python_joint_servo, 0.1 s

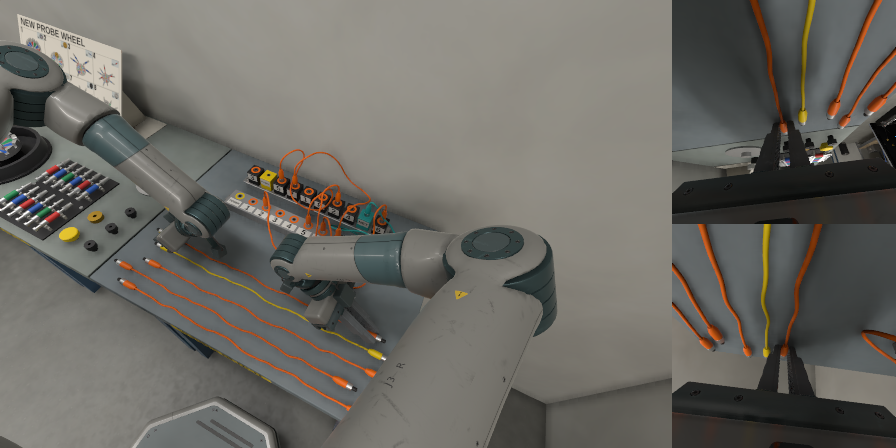R joints 91 21 -127 109 -102 101 1, 509 -276 19, 1 -71 -70, 100 1 0, 13. L joints 90 23 -126 110 -104 101 0, 510 290 19, 1 71 -71, -100 1 0, 13. Torso joints 721. Base. Camera 263 -250 682, 58 20 -79, 42 -90 8
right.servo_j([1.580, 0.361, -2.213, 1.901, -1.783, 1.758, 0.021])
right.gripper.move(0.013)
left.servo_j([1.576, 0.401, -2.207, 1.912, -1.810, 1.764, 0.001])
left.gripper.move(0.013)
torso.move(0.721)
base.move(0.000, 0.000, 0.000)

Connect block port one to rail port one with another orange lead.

right.servo_j([1.654, 0.399, -2.166, 1.962, -1.729, 1.778, 0.012])
right.gripper.move(0.000)
left.servo_j([1.654, 0.445, -2.163, 1.984, -1.761, 1.784, -0.011])
left.gripper.move(0.000)
